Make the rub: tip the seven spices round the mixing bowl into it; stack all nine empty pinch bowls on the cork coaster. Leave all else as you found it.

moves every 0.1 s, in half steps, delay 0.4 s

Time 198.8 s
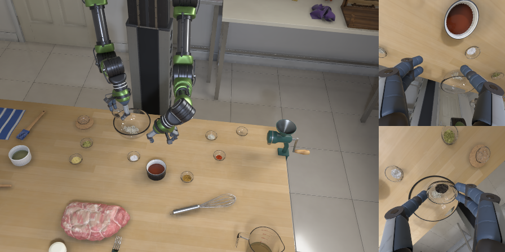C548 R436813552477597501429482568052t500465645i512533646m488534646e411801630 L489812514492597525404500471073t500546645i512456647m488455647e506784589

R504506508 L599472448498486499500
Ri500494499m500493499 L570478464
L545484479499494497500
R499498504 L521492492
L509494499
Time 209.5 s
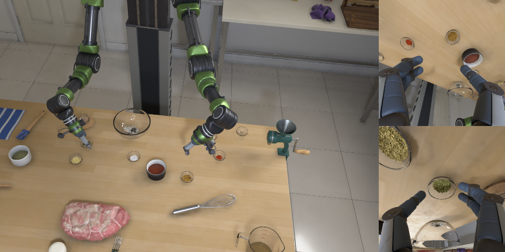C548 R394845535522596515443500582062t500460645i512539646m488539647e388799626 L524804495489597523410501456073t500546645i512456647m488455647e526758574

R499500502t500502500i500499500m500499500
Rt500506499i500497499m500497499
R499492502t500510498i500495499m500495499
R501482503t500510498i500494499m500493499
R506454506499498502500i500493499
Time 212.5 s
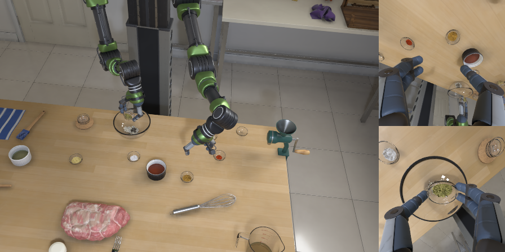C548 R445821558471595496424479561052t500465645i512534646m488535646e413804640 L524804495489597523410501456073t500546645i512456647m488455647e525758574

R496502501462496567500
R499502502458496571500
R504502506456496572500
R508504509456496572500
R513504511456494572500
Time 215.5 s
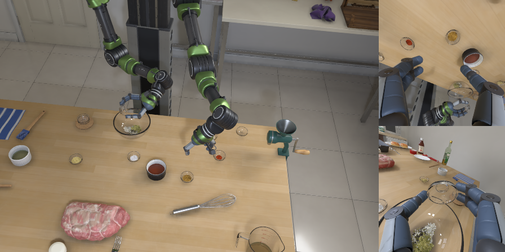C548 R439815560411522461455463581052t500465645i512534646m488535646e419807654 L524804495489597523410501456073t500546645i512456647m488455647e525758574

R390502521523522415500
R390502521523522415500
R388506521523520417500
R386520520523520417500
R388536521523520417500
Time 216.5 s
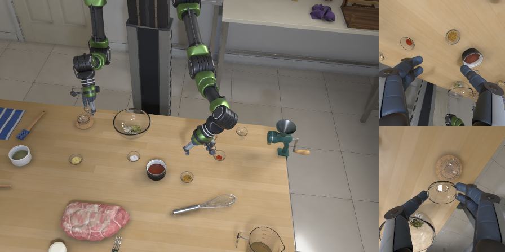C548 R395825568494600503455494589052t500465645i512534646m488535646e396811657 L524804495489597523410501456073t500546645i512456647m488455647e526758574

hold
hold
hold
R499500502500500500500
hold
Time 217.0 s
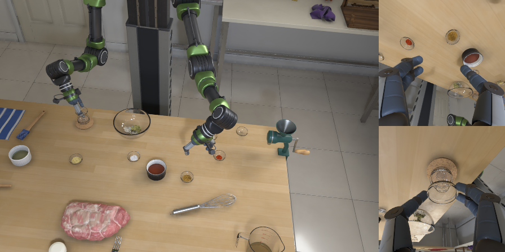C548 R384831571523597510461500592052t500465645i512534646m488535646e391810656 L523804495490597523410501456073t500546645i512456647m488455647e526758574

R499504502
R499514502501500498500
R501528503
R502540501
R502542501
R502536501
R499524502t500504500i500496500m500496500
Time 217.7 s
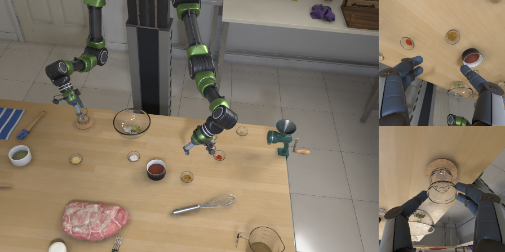C548 R384832570524597510461500592052t500465645i512534646m488535646e391810657 L523804495490597523410501456073t500546645i512456647m488455647e526758574

R499514502t500501500i500499500m500499500
Rt500498500i500502500m500502500
R499502502t500497500i500503500m500503500
Rt500496500i500504500m500504500
R499496502t500492500i500508500m500508500
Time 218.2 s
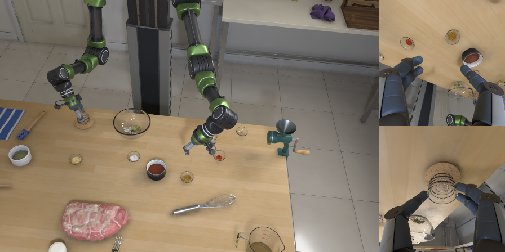C548 R384840570524596511461500592052t500465645i512534646m488535647e392811659 L524804495490597523410501456073t500546645i512456647m488455647e526758574

R499482502t500492500i500508500
R499460497m500506500
R501446477500502500500
R504442442500504500500
R505448405500504500500i500501500
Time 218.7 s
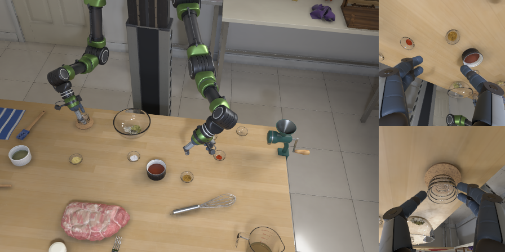C548 R384840570524596511461500592062t500460645i512538647m488539647e392811659 L524804495489597523410501456073t500546645i512456647m488455647e526758574

R504462375500506500500
R505474359500508500500
R506486351500508500500
R508500351498508499500
R507516353498508499500
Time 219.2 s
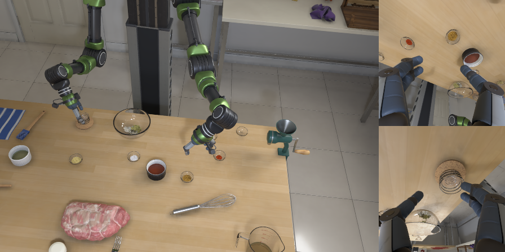C548 R385831562524596510462500593073t500454645i512544647m488545647e389809649 L524804495490597523410501456073t500546645i512456647m488455647e526758574

R508530364498508499500
R504540382497508501500
R504538409
R503530440496504501500
R500518466
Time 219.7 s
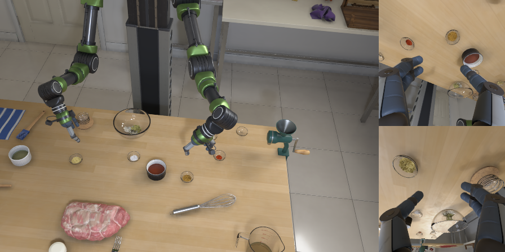C548 R386829530525596510467499594074t500454645i512545647m488545647e385797624 L523804494490597523410501456073t500546645i512456647m488455647e525758574

hold
R499502497
hold
hold
hold
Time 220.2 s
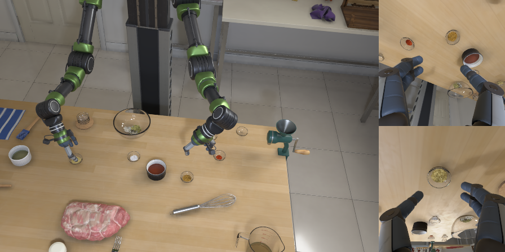C548 R388836511526596509470499596074t500454645i512545647m488545647e384786609 L524804494490597523410501456073t500546645i512456647m488455647e526758574

R497514501
R495528503499502502500t500505500i500496500m500496500
R495544503i500495500m500495500
R495550503t500505500i500495500
R497546503t500505500i500495500m500495500
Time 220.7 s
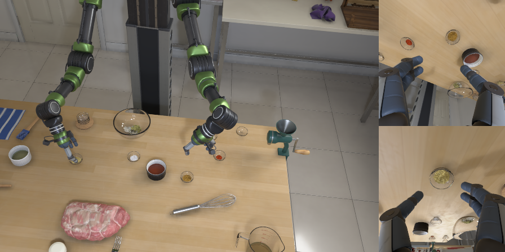C548 R387837511526596508471500596074t500454645i512545647m488545647e384786609 L524804494489597523410501456073t500546645i512456647m488455647e526758574

R497534503t500505500i500495500m500495500
R497520503t500505500i500495500m500495500
R499508502t500505500i500495500m500495500
Rt500505500i500495500m500495500
Rt500500501i500495500m500495500
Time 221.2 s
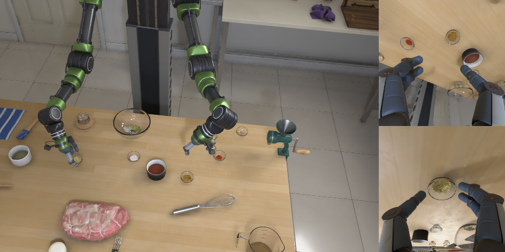C548 R387846510525597508471500596062t500460645i512539647m488539647e384785609 L524804494489597523410501456073t500546645i512456647m488455647e526758574

Rt500502500i500498500m500498500
R499496504t500506499i500497499m500496499
R499486504t500511498i500495499m500495499
R501468504m500494499
R511438512499498502500t500510498i500493499m500493499
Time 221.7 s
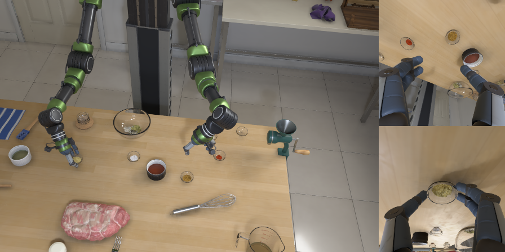C548 R387848510525597507472500596054t500463646i512534647m488535647e384785608 L524804495489597523410501456073t500546645i512456647m488455647e526758574

R526412523499496504500m500492499
R544390539498494506500
R561380553500492506500
R574388564499488510500
R586404572500482515500
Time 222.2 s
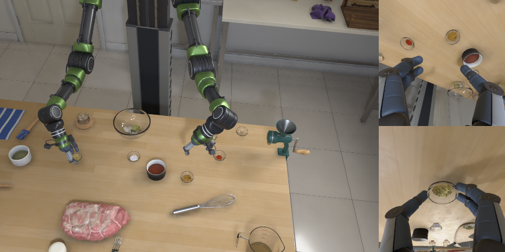C548 R388841511524597507471500596052t500466645i512534646m488535647e384786609 L523804494490597523410501456073t500546645i512456647m488455647e526758574

R600436582497472522500
R611464592497464528500
R621486600495458534500
R624496603495456536500
R624504603495454536500
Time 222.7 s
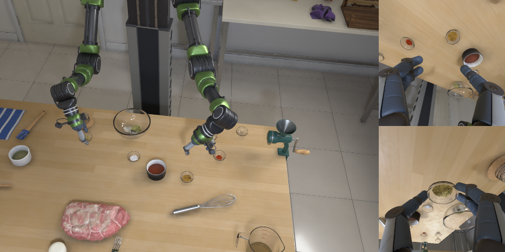C548 R402819523516598507463500593052t500466645i512534646m488535647e391793616 L524804495489597523410501456073t500546645i512456647m488455647e526758574

R623510602495454536500
R612518595495458534500
R599522584497464530500
R572520563497474522500
R545514542498482514500
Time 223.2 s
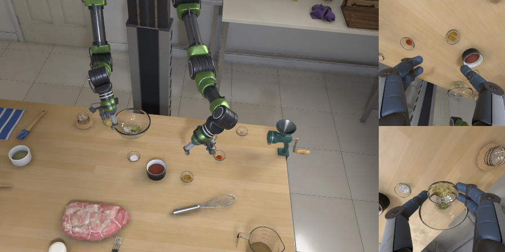C548 R427817543489599503438490578052t500466645i512534646m488535647e405800628 L524804495489597523410501456073t500546645i512456647m488455647e526758574

R522506524
R509504511
hold
hold
hold
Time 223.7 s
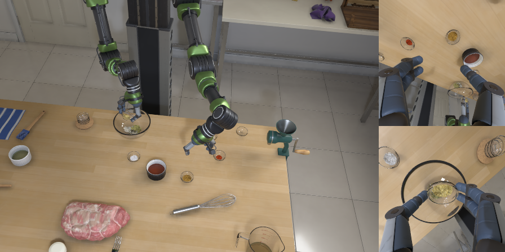C548 R444821557471595496425480563052t500466645i512534646m488535647e413804639 L524804495489597523410501456073t500546645i512456647m488455647e525758574

hold
R497496503494498511500
R497498503488496524500
R495500503478496543500
R496500501469496557500
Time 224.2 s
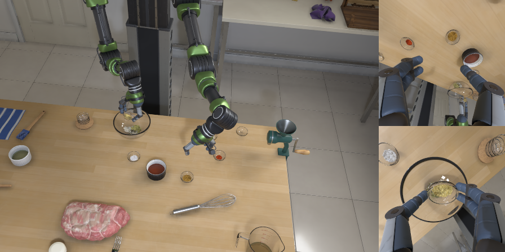C548 R445821557470595496424479562052t500466645i512534646m488535647e413804640 L524804494489597523410501456073t500546645i512456647m488455647e525758574

R497500501462496567500
R499502504458494571500
R504504508456494572500
R508504509456494572500
R513504511456496572500
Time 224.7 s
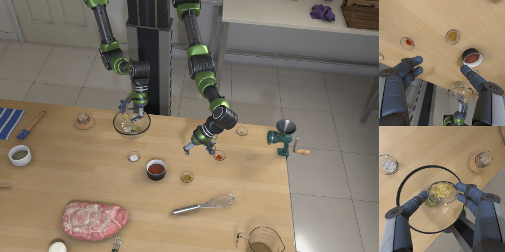C548 R444821557447583483430469564052t500466645i512534646m488535647e416805643 L524804495489597523410501456073t500546645i512456647m488455647e525758574

R517504514454496571500
R518498514454494571500
R518488514455494569500
R517468514455494569500
R515452513455494568500
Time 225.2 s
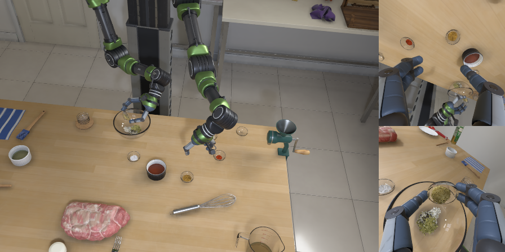C548 R444821557415537462448457574052t500466645i512534646m488535647e420806650 L524804495489597523410501456073t500546645i512456647m488455647e525758574

R511444512460496561500
R509448511467496550500
R506464508479498533500
hold
R499492504496500507500
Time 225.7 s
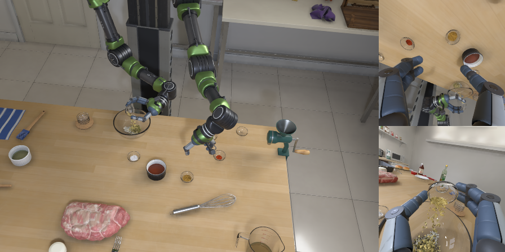C548 R448815560413478456466462586052t500466645i512534646m488535647e423806652 L524804495489597523410501456073t500546645i512456647m488455647e525758574

hold
hold
hold
R496498501499500497500
R494500500500500494500 L497496503
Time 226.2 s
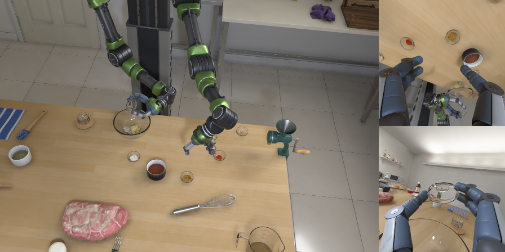C548 R450809561420457459472467590051t500466645i512533646m488535647e423806652 L524804495489597523410501456073t500546645i512456647m488455647e525758574

R492506498511502478500
R489512496525502462500
R482516496535504442500 L497498503
R473518498542506429500 L494500504
R453518504538508422500 L478506510500498500500
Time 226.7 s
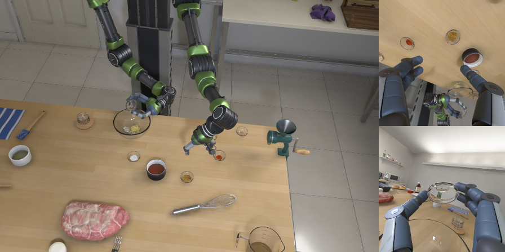C548 R449809560419458459471467590051t500466645i512533646m488535647e423806652 L524804494489597523410501456073t500546645i512456647m488455647e525758574

R430516509533512418500 L455518517
R409514515527516416500 L419532529
R398510518525520416500 L390546536500498500500
R393504520523520415500 L371554543
R393498520523522415500 L366558545499496502500
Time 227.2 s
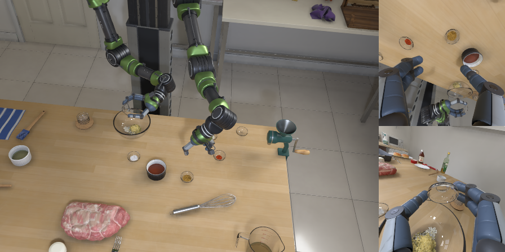C548 R443814559410509458458461582051t500466645i512533646m488535647e421807653 L522805495489597523410501456073t500546645i512456647m488455647e525759574

R390494521523522415500 L366556545
R391494520523522415500 L366550545
R391496520523520415500 L363542546500498500500
R388504521523520417500 L361538546500496500500
R388520521523520417500 L366546545
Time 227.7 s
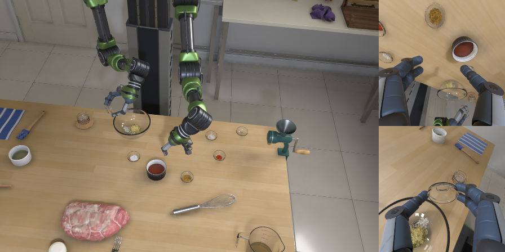C548 R421817563430568477450476583051t500466645i512533646m488535647e409810656 L498815502489597523411501454073t500546645i512456647m488455647e514774582

R388536521523520417500 L373556543499498502500
R397544519522520425500 L389562538499498502500
R410544517519518435500 L407558533
R437534513513514452500 L436544523
R459522510508508469500 L459530516
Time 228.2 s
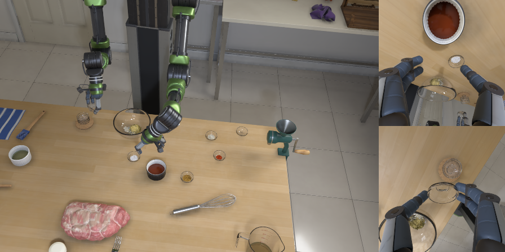C548 R399820568482598499453492588051t500466645i512533646m488535647e399810656 L470825511488597523412501452073t500546645i512456647m488455647e501785591

R481510507503504484500 L480514508
R492504504 L492506506
hold
hold
R502500501500500500500
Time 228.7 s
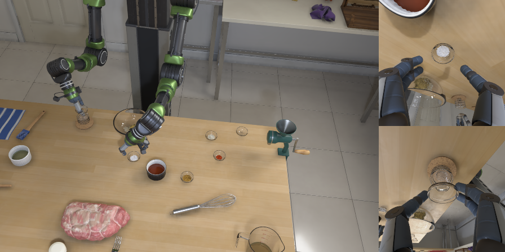C548 R384828570522597510461499592051t500466645i512533646m488535647e391810655 L453836516488597523412500452073t500546645i512456647m488455647e494790597

hold
hold
R501498503
hold
hold
R501498503 L504500501
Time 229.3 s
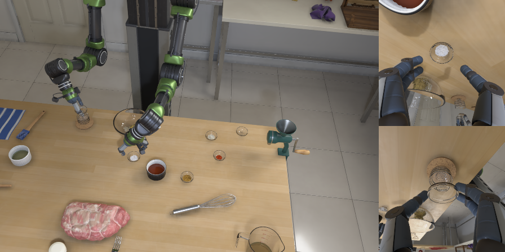C548 R384828571524597510461500592051t500466645i512533646m488535647e390810655 L452836517488597523412500452073t500546645i512456647m488455647e493790597

R503498503
hold
L504498501
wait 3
R502510501 L499510502
R502522501 L499524502t500495500i500504500m500504500
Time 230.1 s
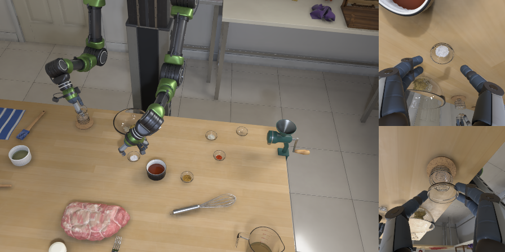C548 R384828571523597510461500592051t500466645i512533646m488535647e390810656 L453836516487597523413500452073t500546645i512456647m488455647e493790597

R503536499 L499542502i500505500m500505500
R503542499499500497500 L500552500t500495500
R503538499 L500548500t500495500i500505500m500505500
R500528500t500506499i500495499m500493499 L500538500t500495500i500505500m500505500
R499516502t500502500i500498500m500498500 L501522503t500495500i500505500m500505500
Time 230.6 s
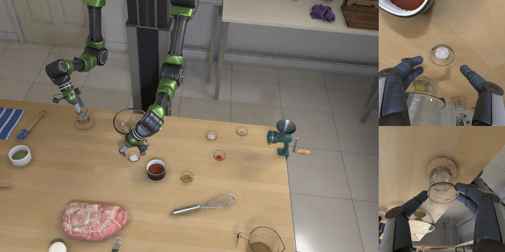C548 R384831571523597510461500592051t500466645i512533646m488535647e391810656 L453839516487597523413500452070t500544645i512457647m488457647e493790597

R501508503t500499500i500501500m500501500 L501510503t500495500i500505500m500505500
R501504503t500498500i500503500m500502500 Lt500495500i500505500m500505500
R501500503t500497500i500504500m500504500 Lt500500501i500505500m500501500
R501494503t500496500i500504500m500504500 Lt500499500i500501500m500501500
R499484502t500490500i500509500m500509500 Lt500495499i500502499m500504499
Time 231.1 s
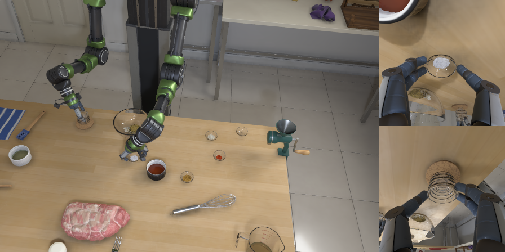C548 R384837570525596510461500592052t500465645i512533646m488535647e391811658 L453847516488597523412500452056t500537645i512464647m488463647e493789597

R494464506500502500500m500507500 L501490503t500491498i500504499m500506499
R479446514500506500500 L501478504t500490498i500506499m500507499
R447444535500518500500 L501448511
R413452556500530500500 L500420521499500497500i500507499m500508499
R384464572500538500500 L496392539496500494500
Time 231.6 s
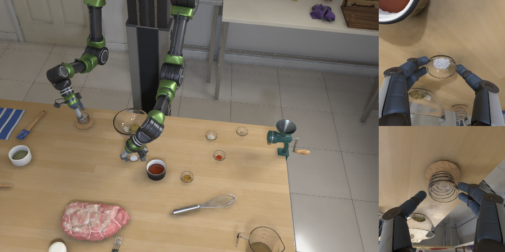C548 R384836570525596510461500592066t500458645i512541647m488542647e391811658 L453848516487597523412500452053t500535645i512466647m488465647e493790597

R371472582502544501500 L494376559493500489500
R364476584501546503500 L491380579488500484500
R364478584501546503500 L490394596485500476500
R374480579501542503500 L489432620477500465500
R389482570502536501500 L488468637472500457500
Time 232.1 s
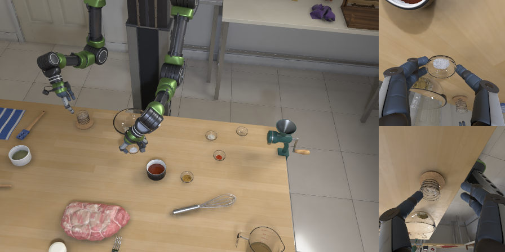C548 R369826579526596505478501598074t500454645i512544646m488545647e390811660 L452833520489597521412501452052t500534645i512467646m488465647e493792600

R418486551502528501500 L487502639470500457500
R447490535502518501500 L489518625473500460500
R473494519 L494520591480500470500
R491496510501504503500 L498516558488500479500
L501510530493500489500
